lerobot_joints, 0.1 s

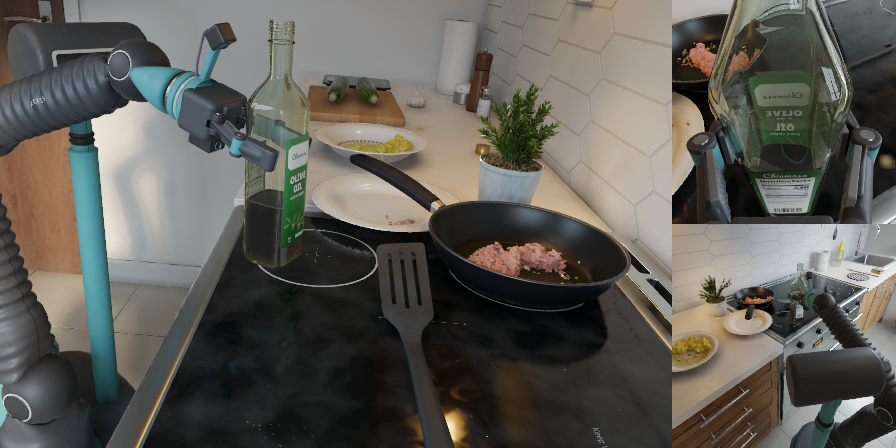R joints -31 -20 87 -18 39 17, 478 196 1054, 91 32 -26, 33 -94 0, 61. Torso joints 67. Camera 984 -213 1250, -65 65 -40, 68 73 8
{"j1.pos": -30.7, "j2.pos": -19.5, "j3.pos": 87.4, "j4.pos": -18.1, "j5.pos": 38.7, "j6.pos": 17.1, "grip.pos": 63, "t1.pos": 66.8}

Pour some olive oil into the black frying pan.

{"j1.pos": -30.7, "j2.pos": -19.5, "j3.pos": 87.4, "j4.pos": -18.1, "j5.pos": 38.7, "j6.pos": 17.1, "grip.pos": 53, "t1.pos": 66.8}
